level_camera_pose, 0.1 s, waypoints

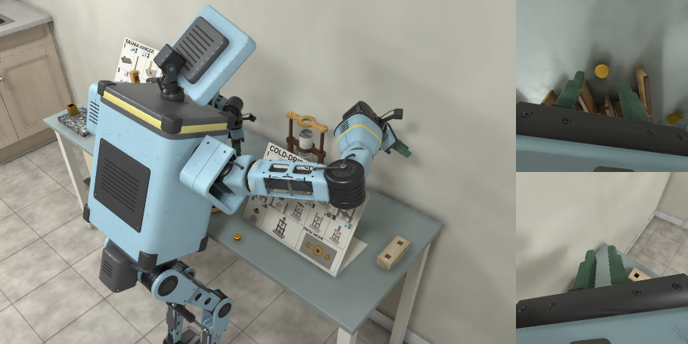R 436 856 1199, 77 64 5, 6 0 -100, 19. L -121 1147 1633, 0 100 0, 30 0 -95, 52. Base. Camera 1207, -2 61 79, 100 3 0
R609714550577564505506500400019 L470787658500600500530500405052 B500500500

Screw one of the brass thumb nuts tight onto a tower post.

R609714550577564505507500400019 L470797658501600500530500405052
